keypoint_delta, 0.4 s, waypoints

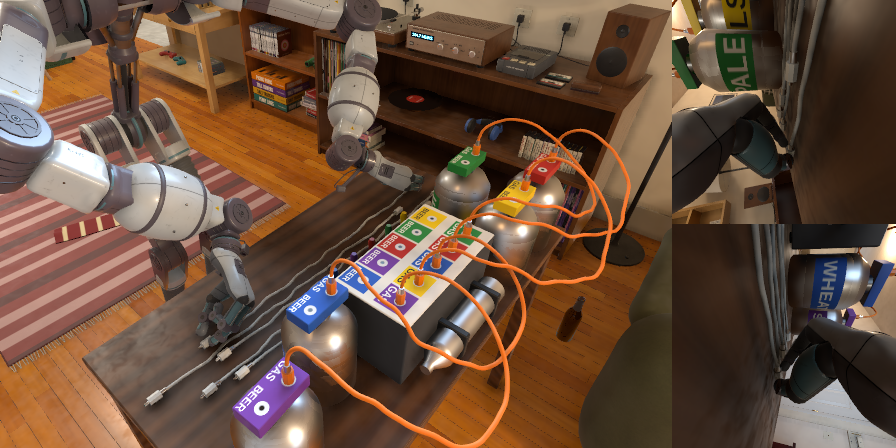R -268 757 588, -52 54 -66, 75 -8 -66, 6, tips 22 38 153, 24 75 154, 9 54 92. L 223 758 1141, 58 55 61, -76 7 65, 4, tips 22 -40 152, 24 -75 154, 9 -54 92. Base. Camera 781, -1 63 78, 100 1 0

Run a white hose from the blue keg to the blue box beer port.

R500511500495502504501501498t499499501i500504501m499500502 L500511500495500503504499495t499504500i500496501m500500500 B500500500
